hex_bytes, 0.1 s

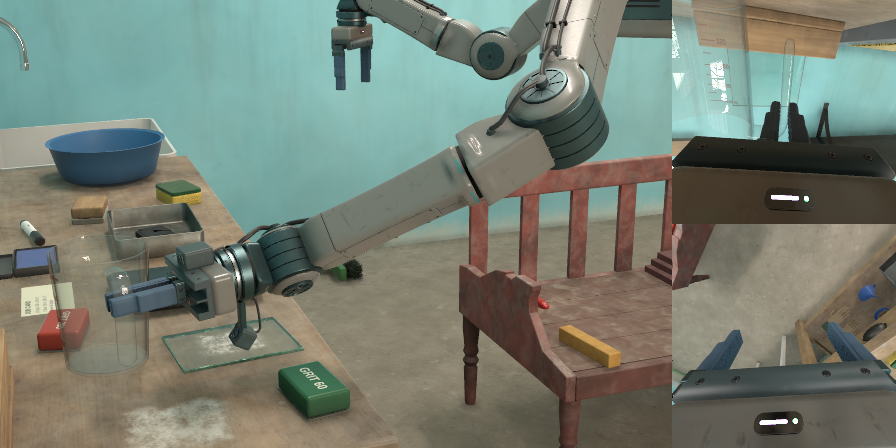R 30 319 2168, 0 100 0, -47 0 -88, 110. L -255 396 1033, -89 7 -45, 45 1 -89, 10. Camera 524, -1 29 96, 100 3 0

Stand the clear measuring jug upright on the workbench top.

80080080080080080000083A8018018017F77EFFFF
